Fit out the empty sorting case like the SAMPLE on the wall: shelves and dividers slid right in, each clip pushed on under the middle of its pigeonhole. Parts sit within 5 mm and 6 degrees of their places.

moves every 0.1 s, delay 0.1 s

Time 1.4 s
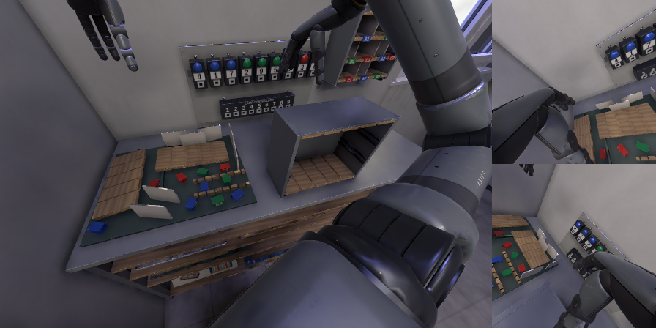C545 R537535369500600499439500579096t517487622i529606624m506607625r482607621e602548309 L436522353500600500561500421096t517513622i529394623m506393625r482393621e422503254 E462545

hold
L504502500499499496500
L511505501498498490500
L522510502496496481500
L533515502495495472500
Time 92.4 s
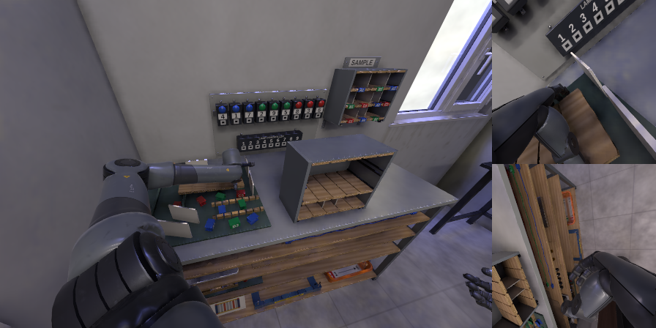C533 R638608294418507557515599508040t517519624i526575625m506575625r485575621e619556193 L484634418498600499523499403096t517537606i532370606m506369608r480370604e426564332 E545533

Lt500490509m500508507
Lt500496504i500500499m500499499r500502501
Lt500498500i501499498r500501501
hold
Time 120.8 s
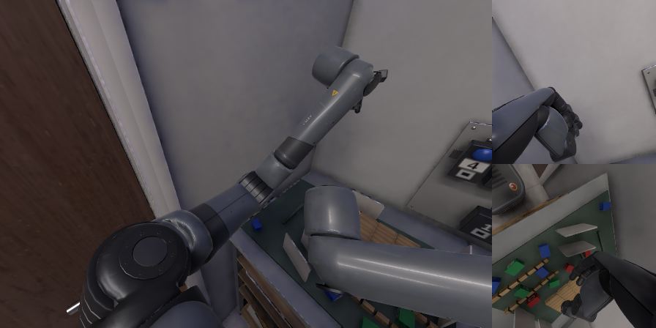C533 R564593302585551489470566568040t517519624i526575625m506575625r485575621e599525239 L588534384544588519448542426000t524456581i523453624m506456575r487460567e506575332 E545533

E443500
E409500
E385500
E375500
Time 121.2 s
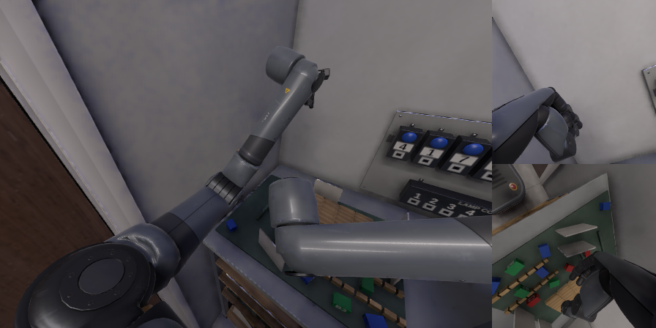C533 R543593315586551511453566558040t517519624i526575625m506575625r485575621e593525264 L545534401538588530469542415000t524456581i523453624m506456575r487460567e479575330 E530533

E382500
E405500
E440500
hold
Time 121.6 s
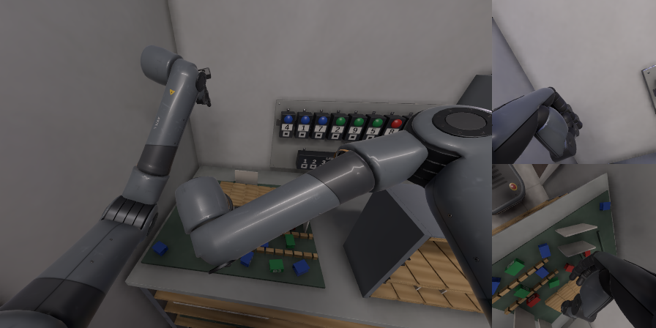C533 R497593325571551550431566530040t517519624i526575625m506575625r485575621e565525303 L459534402520588544512542410000t524456581i523453624m506456575r487460567e434575308 E502533

hold
hold
hold
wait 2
R498502507497495499500 L502510501498502501500
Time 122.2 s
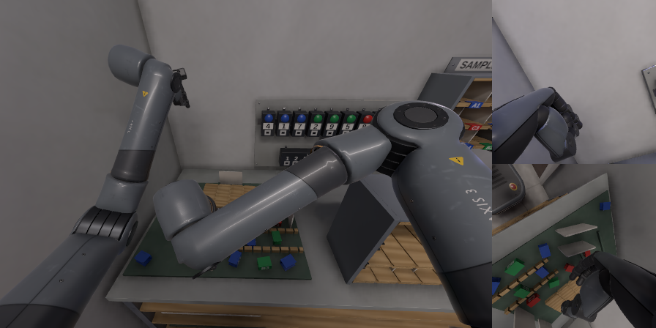C533 R491593324567551554430566525040t517519624i526575625m506575625r485575621e560525307 L448534399517588545518542411000t524456581i523453624m506456575r487460567e429575303 E498533

R497504516494489497500 L503522502497504502500
R496507526490482494500 L506539505494508504500
R495509532486476492500 L509552506491511505500
R497510532485472491500 L510559506490513506500
